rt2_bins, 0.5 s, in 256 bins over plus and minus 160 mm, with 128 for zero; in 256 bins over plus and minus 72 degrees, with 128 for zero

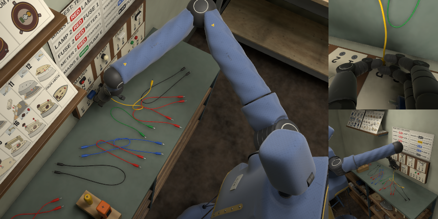R 860 -328 118, 44 -26 -86, 10 97 -24, 0, tips 0 -13 160, 15 11 161, -15 -1 155. Base. Camera 353 367 1489, 12 -47 -87, -92 -38 7

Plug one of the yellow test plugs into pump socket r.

0 128 127 127 127 125 129 255 128 128 128 128 128 128 128 128 128 128 128 128
